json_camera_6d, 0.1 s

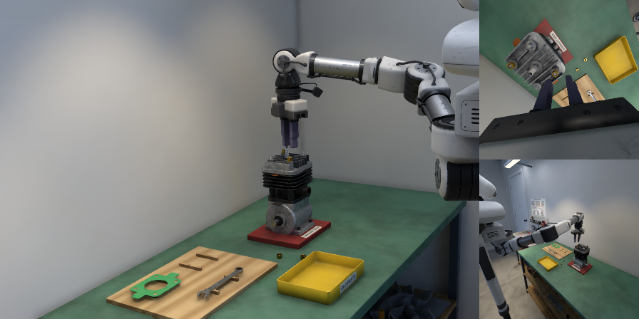R 139 -47 1742, 5 97 24, 50 18 -85, 26. Base. Camera 680, -6 -97 -25
{"arm": {"position": [0.139, -0.047, 1.742], "rotation": [0.867, -0.163, 0.472, 0.496, 0.183, -0.849], "gripper": 0.026}, "base": [0.000, 0.000, 0.000]}

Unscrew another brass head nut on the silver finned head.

{"arm": {"position": [0.138, -0.044, 1.751], "rotation": [0.896, -0.153, 0.417, 0.441, 0.199, -0.875], "gripper": 0.026}, "base": [0.000, 0.000, 0.000]}
